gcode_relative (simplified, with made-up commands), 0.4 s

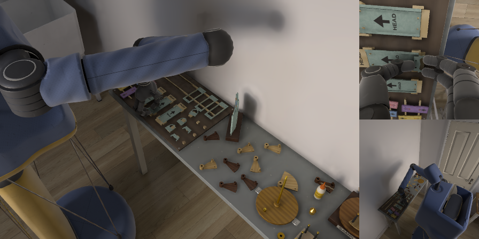R 525 -17 825, 1 -1 -100, -99 -11 0, 15, tips 0 -20 159, 15 17 160, -15 17 160. Base. Camera 57 -1063 2033, 34 56 -75, 82 -57 -5

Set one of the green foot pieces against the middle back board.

G91 G1 X-0.6 Y-1.6 Z-5.8 A0.0 B0.0 C0.0 S0.0
